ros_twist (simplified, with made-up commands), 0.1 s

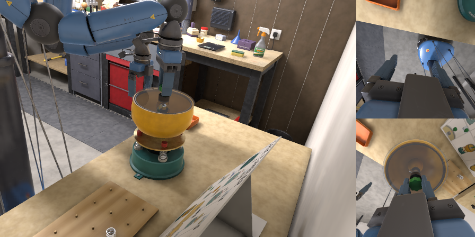R 518 175 271, 0 0 -100, 74 -67 0, 32. L 291 357 142, 0 0 -100, 0 -100 0, 94. Camera 904 -464 572, -40 79 -47, 85 51 12

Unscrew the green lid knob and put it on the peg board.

right_twist: {linear: {x: 0.000, y: 0.000, z: 0.000}, angular: {x: 0.00, y: 0.00, z: 2.11}}
right_gripper: {position: 0.022}
left_twist: {linear: {x: 0.000, y: 0.000, z: 0.000}, angular: {x: 0.00, y: 0.00, z: 0.00}}
left_gripper: {position: 0.094}
